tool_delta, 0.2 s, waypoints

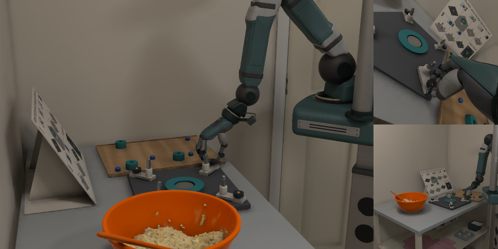R 81 556 1484, 0 100 0, -99 0 -15, 21, tips 15 27 124, 24 64 125, 6 62 125. Base. Camera 606, 0 28 96, 100 0 0

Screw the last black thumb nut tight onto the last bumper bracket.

R500500499500500500508t500496500i500504500m500504500 B500500500
